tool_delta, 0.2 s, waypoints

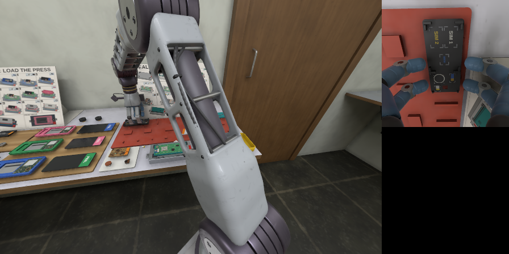R -273 338 569, 0 100 0, -17 0 99, 52, tips 18 -34 133, 18 34 133, -18 34 133, -18 -34 133. Base. Head -41 34. Camera 368, 0 56 83, 100 0 0

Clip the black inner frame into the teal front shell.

R500499500500500500499t500500500i500499500m500500500r500500500 B500500500
